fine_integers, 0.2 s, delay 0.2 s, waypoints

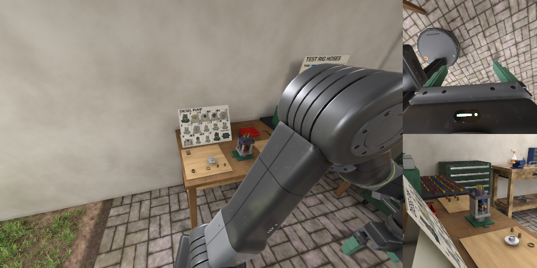R 121 -444 202, 0 0 -100, 0 -100 0, 110. Base. Camera -85 11 700, 83 11 -55, 13 -99 0
12137,-44365,20210,-31412,-3,-47,11000,0,0,0

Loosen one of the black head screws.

12344,-44370,20092,-31407,-5,-4,11000,6374,-4086,-1
